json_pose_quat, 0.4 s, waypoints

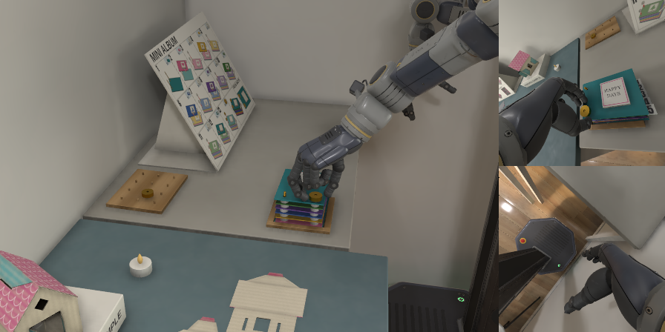R 102 -169 879, -65 4 -76, 76 7 -64, 96, tips 15 -12 123, 21 106 124, 4 106 125, -13 107 122, -28 104 102. L 342 335 874, 3 0 -100, -94 -33 -2, 31, tips 15 -24 124, 24 -69 125, 6 -70 125, -10 -40 66, -22 -39 59. Base. Camera 273 1249 1401, 19 -87 -46, -98 -21 0
{"right": {"position": [0.102, -0.169, 0.879], "rotation": [0.266, -0.644, -0.682, 0.220], "gripper": 0.096, "thumb": [0.015, -0.012, 0.123], "index": [0.021, 0.106, 0.124], "middle": [0.004, 0.106, 0.125], "ring": [-0.013, 0.107, 0.122], "little": [-0.028, 0.104, 0.102]}, "left": {"position": [0.342, 0.335, 0.874], "rotation": [0.007, -0.816, 0.577, -0.011], "gripper": 0.031, "thumb": [0.015, -0.024, 0.124], "index": [0.024, -0.069, 0.125], "middle": [0.006, -0.070, 0.125], "ring": [-0.010, -0.040, 0.066], "little": [-0.022, -0.039, 0.059]}, "base": [0.000, 0.000, 0.000]}

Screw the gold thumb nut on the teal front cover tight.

{"right": {"position": [0.102, -0.168, 0.878]}, "left": {"position": [0.343, 0.335, 0.874], "rotation": [0.009, -0.982, 0.190, -0.003], "gripper": 0.030, "thumb": [0.016, -0.024, 0.124], "little": [-0.021, -0.039, 0.059]}}
